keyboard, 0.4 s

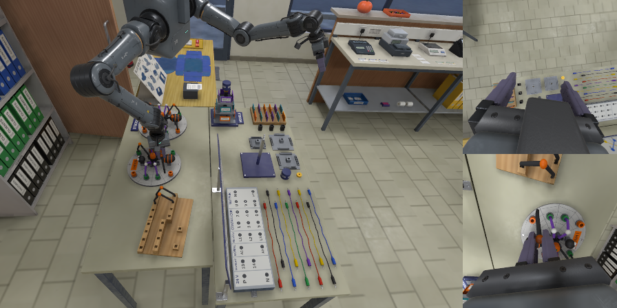R -271 929 835, 0 100 0, -94 0 -35, 14. L 490 543 1147, 50 87 -6, -21 5 -98, 94. Base. Camera 1133, 6 73 68, 100 -8 0

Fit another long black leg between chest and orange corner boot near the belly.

R> a2 f35 w36 q24 x14
